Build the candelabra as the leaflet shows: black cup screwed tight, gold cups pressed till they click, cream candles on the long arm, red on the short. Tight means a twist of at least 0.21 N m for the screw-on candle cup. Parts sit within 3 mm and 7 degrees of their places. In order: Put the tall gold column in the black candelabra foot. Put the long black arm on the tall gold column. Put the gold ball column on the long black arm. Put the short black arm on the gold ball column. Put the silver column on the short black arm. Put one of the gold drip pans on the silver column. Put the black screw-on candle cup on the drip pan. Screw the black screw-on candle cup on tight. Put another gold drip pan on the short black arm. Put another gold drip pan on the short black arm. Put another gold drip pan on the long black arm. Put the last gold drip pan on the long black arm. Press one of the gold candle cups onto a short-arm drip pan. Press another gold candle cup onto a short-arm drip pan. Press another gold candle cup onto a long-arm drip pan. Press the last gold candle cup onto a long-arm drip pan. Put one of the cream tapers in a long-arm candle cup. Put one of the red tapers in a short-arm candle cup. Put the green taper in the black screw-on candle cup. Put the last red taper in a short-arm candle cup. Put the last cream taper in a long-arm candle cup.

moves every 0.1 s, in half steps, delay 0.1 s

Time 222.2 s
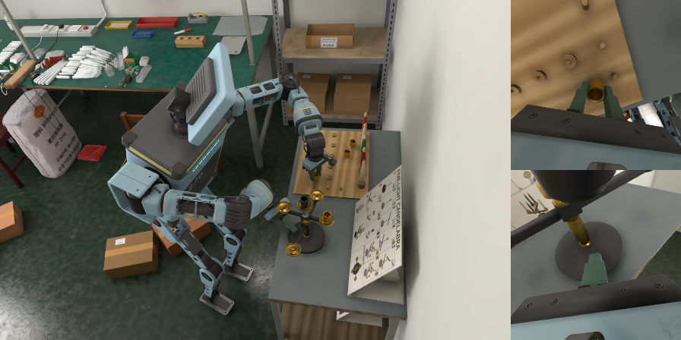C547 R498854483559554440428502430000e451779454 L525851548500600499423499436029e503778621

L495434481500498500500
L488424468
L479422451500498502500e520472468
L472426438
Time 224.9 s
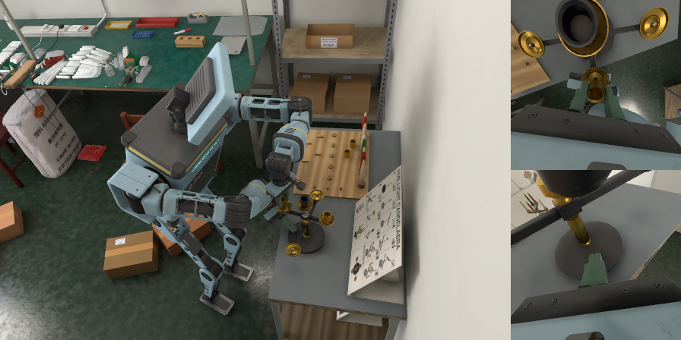C547 R498854483559554440428501430000e451779455 L488810485499600499429499430029e513764558

L506504497
hold
L504502499
hold
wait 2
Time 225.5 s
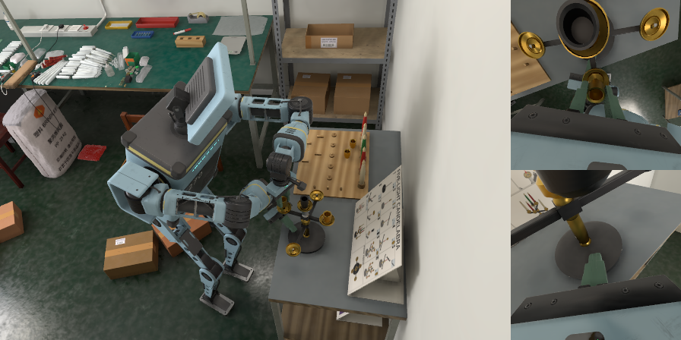C547 R498854483559554440428501430000e451779455 L489810485499600499429499430029e513764559

hold
hold
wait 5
L504506499502500498500
L504510499
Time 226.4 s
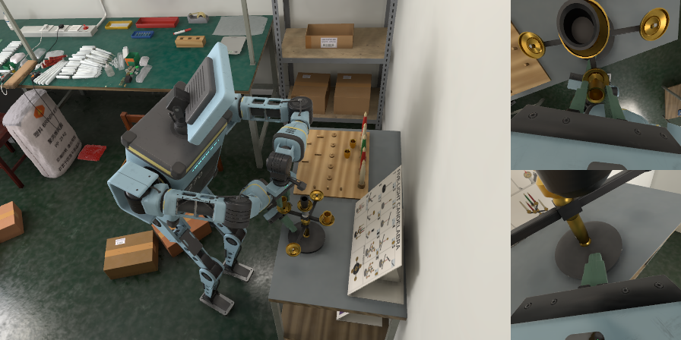C547 R498854483559554440428501430000e451779455 L489810485499600499429499430029e513764559

L505512497500500500500e500498500
L504514499
L504512499
L502512498
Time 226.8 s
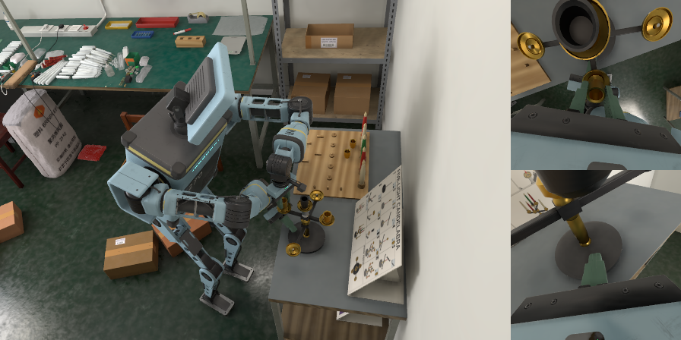C547 R498854483559554440428501430000e451779455 L489811485500600500429500430029e513764558

L505512497
L505516497
L505518497
L505522497
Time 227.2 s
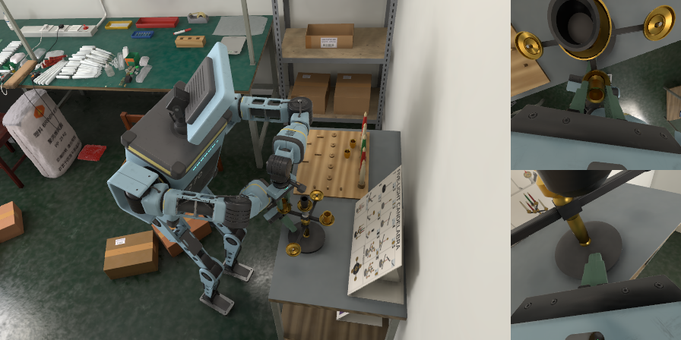C547 R498854483559554440428501430000e450779455 L489813485500600500429500430029e513764558

L504526499
L504528499
L504532499
L505532497
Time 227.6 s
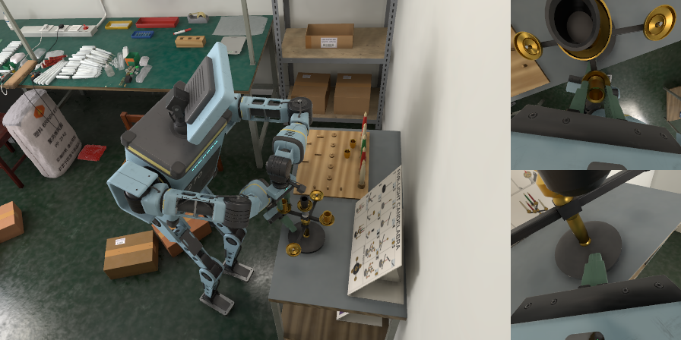C547 R497854483559554440428501430000e450779455 L489814485500600499429500430029e513765559

L504534499
L504538499
L504540499
L504544499
